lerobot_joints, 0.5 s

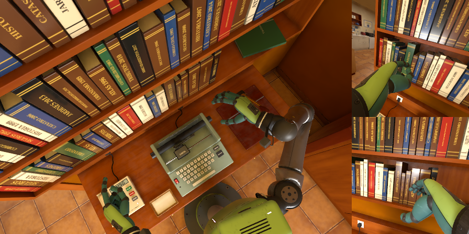R joints 90 54 -27 128 71 -85 75, 432 -166 1438, 50 57 -65, 83 -10 55, 70, tips 15 6 125, 21 90 126, 4 92 125, -12 91 122, -27 92 108. L joints 117 67 -46 128 77 -99 109, 396 251 1470, 66 -52 -55, -72 -65 -25, 0, tips 33 -78 95, 29 -109 121, 5 -40 64, -10 -38 59, -22 -37 55. Camera 264 84 2252, 28 -13 -95, -56 -83 -6
{"right_j1.pos": 90.1, "right_j2.pos": 54.3, "right_j3.pos": -27.1, "right_j4.pos": 128.2, "right_j5.pos": 71.0, "right_j6.pos": -85.4, "right_j7.pos": 75.3, "right_grip.pos": 73, "right_thumb_x.pos": 14.8, "right_thumb_y.pos": 5.8, "right_thumb_z.pos": 124.9, "right_index_x.pos": 21.0, "right_index_y.pos": 89.6, "right_index_z.pos": 125.6, "right_middle_x.pos": 4.0, "right_middle_y.pos": 92.0, "right_middle_z.pos": 125.3, "right_ring_x.pos": -12.4, "right_ring_y.pos": 90.7, "right_ring_z.pos": 121.7, "right_little_x.pos": -27.2, "right_little_y.pos": 91.9, "right_little_z.pos": 108.1, "left_j1.pos": 116.9, "left_j2.pos": 66.7, "left_j3.pos": -46.2, "left_j4.pos": 127.8, "left_j5.pos": 77.2, "left_j6.pos": -98.9, "left_j7.pos": 109.2, "left_grip.pos": 0, "left_thumb_x.pos": 33.0, "left_thumb_y.pos": -77.7, "left_thumb_z.pos": 94.5, "left_index_x.pos": 28.8, "left_index_y.pos": -109.3, "left_index_z.pos": 121.4, "left_middle_x.pos": 5.4, "left_middle_y.pos": -40.4, "left_middle_z.pos": 63.8, "left_ring_x.pos": -9.7, "left_ring_y.pos": -37.6, "left_ring_z.pos": 58.7, "left_little_x.pos": -22.0, "left_little_y.pos": -37.4, "left_little_z.pos": 54.8}

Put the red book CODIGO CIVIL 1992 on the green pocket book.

{"right_j1.pos": 98.6, "right_j2.pos": 41.3, "right_j3.pos": -43.3, "right_j4.pos": 128.2, "right_j5.pos": 54.7, "right_j6.pos": -85.7, "right_j7.pos": 54.9, "right_grip.pos": 73, "right_thumb_x.pos": 14.9, "right_thumb_y.pos": 4.3, "right_thumb_z.pos": 124.1, "right_index_x.pos": 21.1, "right_index_y.pos": 89.4, "right_index_z.pos": 125.4, "right_middle_x.pos": 4.0, "right_middle_y.pos": 89.8, "right_middle_z.pos": 125.3, "right_ring_x.pos": -12.4, "right_ring_y.pos": 89.6, "right_ring_z.pos": 121.7, "right_little_x.pos": -27.1, "right_little_y.pos": 91.7, "right_little_z.pos": 108.1, "left_j1.pos": 118.4, "left_j2.pos": 57.2, "left_j3.pos": -52.4, "left_j4.pos": 127.9, "left_j5.pos": 63.4, "left_j6.pos": -99.1, "left_j7.pos": 96.3, "left_grip.pos": 0, "left_thumb_x.pos": 33.0, "left_thumb_y.pos": -77.7, "left_thumb_z.pos": 94.5, "left_index_x.pos": 28.8, "left_index_y.pos": -109.1, "left_index_z.pos": 121.3, "left_middle_x.pos": 5.4, "left_middle_y.pos": -40.0, "left_middle_z.pos": 64.4, "left_ring_x.pos": -9.4, "left_ring_y.pos": -38.1, "left_ring_z.pos": 58.3, "left_little_x.pos": -21.2, "left_little_y.pos": -37.0, "left_little_z.pos": 54.8}
